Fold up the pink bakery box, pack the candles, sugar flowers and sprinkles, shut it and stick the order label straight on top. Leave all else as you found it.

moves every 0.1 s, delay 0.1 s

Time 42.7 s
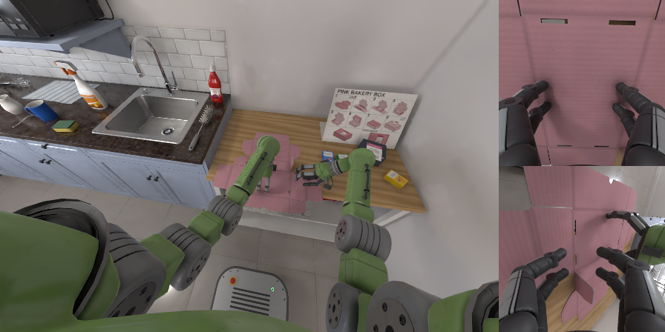C553 R562665351435574516426433509045t518470646i518530647m482530647r482470647e568611272 L518679363500600500517500599101t518559647i518442646m482442646r482559646e479624297

R507510444496499506500 Lr500495501
R506515448496499506500 Lt500499499
R504528461 Lm500499500
R501538476498499502500
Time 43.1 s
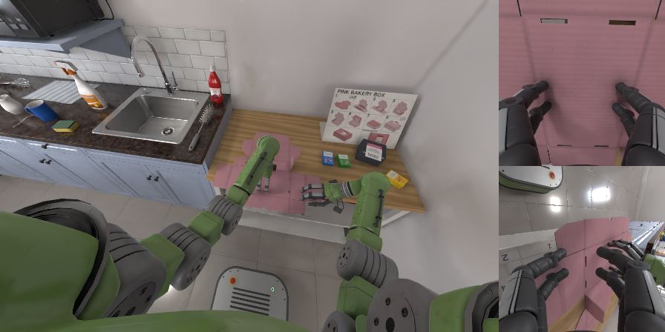C553 R565672331430570513431428511045t518470646i518530647m482530647r482470647e566614260 L518679364501600500517500599100t518558646i518442646m482443647r482559646e479624297

R494531489
R488517497 Lt500500501i500506502
R483505502 Lr500495502
R483499502
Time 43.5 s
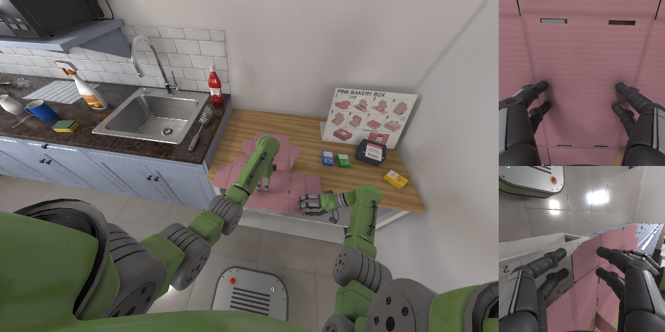C553 R560681328429569512432428511045t518470646i518530647m482530647r482470647e565618258 L518679364501600500517500599100t518558647i518442647m482442646r482558646e479624297

R488487501500500499500
R493475501500500498500 Lr500495501
R492470502500500497500 Li500507501m500501500
R487472502499500496500
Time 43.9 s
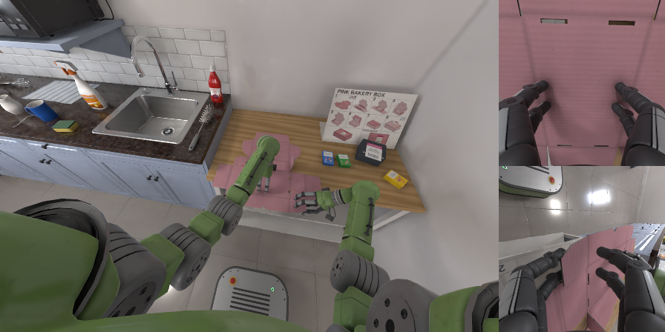C553 R556671329432572512429430512045t518469646i518530647m482530647r482469647e562615256 L518679364500600500517500599100t518558647i518442647m482442646r482558647e479624297

R481475503499499495500t500501501e490494494
R477479504499499494500r500501499e489502494 Le499503498
R473484504499500494500e489505494
R471490504499500495500t500502500r500502499e490504495 Le499502498
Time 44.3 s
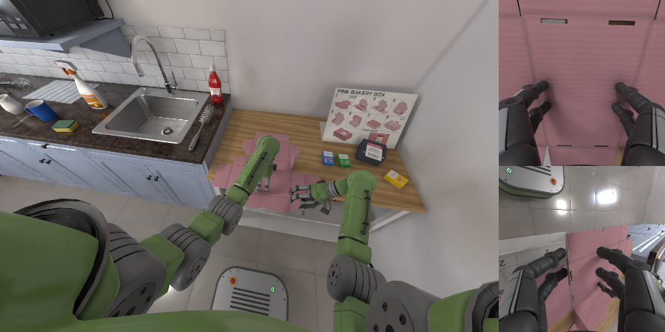C553 R548664331438577511424437512045t518469647i518530647m482530647r482469647e557614253 L518679364501600500517500599100t518558647i518442646m482442646r482558647e479624297

R469497505498500494500e491502497
R469503505498500492500e491503498 Lr500494501e499501498
R470509505499500491500
R473514504499500491500t501501499r500500501
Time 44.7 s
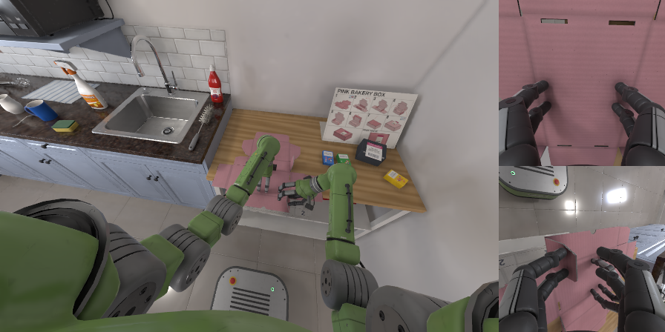C553 R536665333447584509417446514044t518470647i518530647m482530647r482470646e553616252 L518679364501600500517500599100t518558647i518442646m482442646r482558647e479623297

R478518503499500492500
R483521503499500492500t500500499
R488520502499500494500r500501500
R493516501499500496500t499499500 Lr500494500
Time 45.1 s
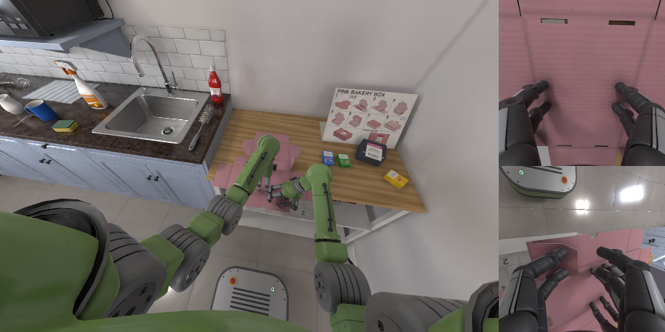C553 R529673334456590507411456514043t519471646i518530647m482530647r482470647e551618252 L518679364501600500517500599100t518558647i518442646m482442646r482558647e479623297

R497509500500500498500
Rr500499500
Lr500494501
hold
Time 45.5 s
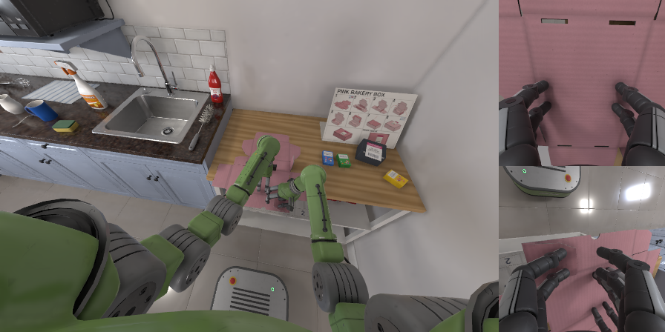C553 R528675334459591508411458514044t518470646i518530647m482530647r482472646e551619253 L518679364501600500517500599100t518558647i518442646m482442646r482558646e479623297

Rr500497501 Li500507502
R500500499
R506487498500500505500t501500501
R516473496501500509500r500497501
R531468494502500511500r500497501
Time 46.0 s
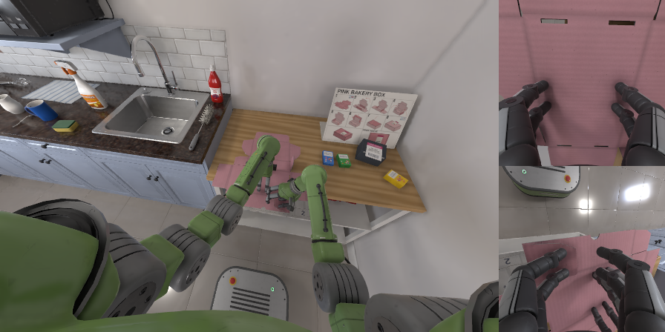C553 R530671333455589508412454515044t518470647i518530647m482530647r482470647e552617251 L518679364501600500517500599100t518558647i518442647m482442646r482557646e479623297

R544475492502499512500r500499500 Lt500501499
R552485491502499512500r500501500 Lr500496501
R554495490503500512500 Li500507501r500496502
R552507489504500511500
